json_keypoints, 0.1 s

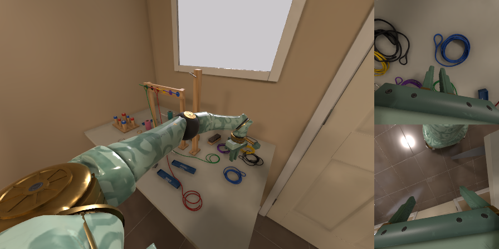R 413 -173 127, 0 0 -100, 0 100 0, 110. L 653 258 62, -1 -1 -100, -98 20 1, 14. Base. Head 48 30. Camera 150 66 545, 58 64 -50, 74 -67 0
{"right": {"points": [412.9, -173.2, 247.2, 412.7, -238.4, 127.3, 412.7, -108.4, 127.2]}, "left": {"points": [653.4, 258.6, 182.2, 635.7, 261.4, 62.3, 669.3, 254.5, 62.1]}, "base": [0.0, 0.0, 0.000], "head": [0.830, 0.523]}

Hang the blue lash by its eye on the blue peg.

{"right": {"points": [412.3, -172.9, 247.5, 412.2, -237.9, 127.5, 412.2, -107.9, 127.5]}, "left": {"points": [658.0, 252.6, 175.0, 642.7, 256.5, 54.9, 676.3, 249.8, 55.2]}}
